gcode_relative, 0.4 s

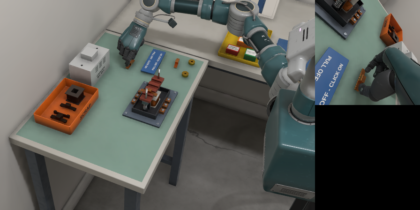R 585 -397 27, 19 -3 -98, 20 98 0, 16, tips 15 25 124, 15 69 125, 6 43 74, -10 40 66, -22 39 60. Base. Camera 294 740 977, 11 -70 -71, -97 -22 7

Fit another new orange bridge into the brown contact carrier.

G91 G1 X-0.8 Y0.3 Z-4.6 A0.0 B0.0 C0.0 S13.8
M100 (thumb) -0.1 1.7 0.0
M100 (index) 0.1 -3.1 0.0
